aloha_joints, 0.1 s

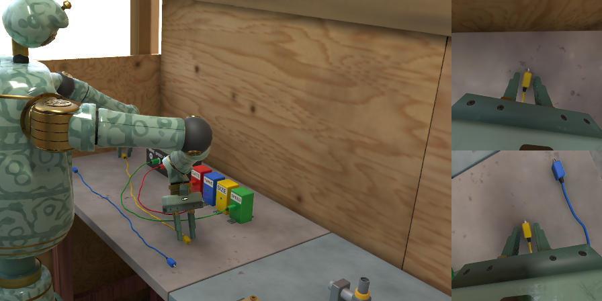R joints 91 23 -123 94 -128 96 -34, 423 -206 21, -8 -41 -91, -98 19 0, 29. L joints 82 42 -112 51 94 -71 117, 569 510 20, 10 41 -91, 97 -25 0, 29. Torso joints 390. Base. Camera -306 -1327 752, 57 75 -33, 81 -59 6
[1.434, 0.729, -1.961, 0.885, 1.636, -1.244, 2.048, 0.26, 1.589, 0.397, -2.150, 1.634, -2.235, 1.683, -0.589, 0.26, 0.390, 0.000, 0.000, 0.000]

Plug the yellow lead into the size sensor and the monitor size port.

[1.426, 0.722, -1.961, 0.872, 1.636, -1.233, 2.041, 0.26, 1.578, 0.393, -2.150, 1.625, -2.239, 1.675, -0.584, 0.26, 0.390, 0.000, 0.000, 0.000]
